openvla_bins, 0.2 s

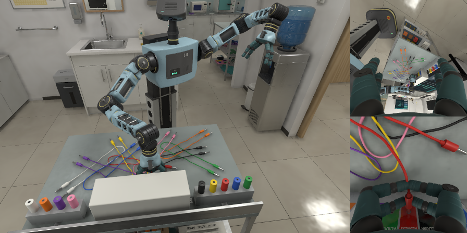R -99 260 840, 2 88 48, 99 -8 11, 0, tips 19 -5 106, 19 5 106, -19 11 107, -19 -11 107. L 410 -292 987, -33 88 33, 57 47 -67, 112, tips 19 66 131, 19 -66 131, -19 -66 131, -19 66 131. Base. Camera 734, -1 -82 -57

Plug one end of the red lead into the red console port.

129 131 123 128 128 128 0 128 128 128 128 128 128 128 128 128 128 128 128 128 128 128 128 128 128 255 128 128 128 128 128 128 128 128 128 128 128 128 128 128 128
